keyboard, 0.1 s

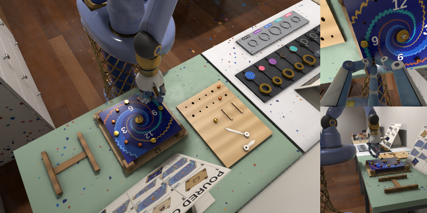R -28 637 413, 0 100 0, -99 0 15, 8, tips 0 -11 146, 10 6 146, -10 6 146. Base. Camera 715, 1 86 50, 100 -1 0

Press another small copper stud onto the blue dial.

> x8
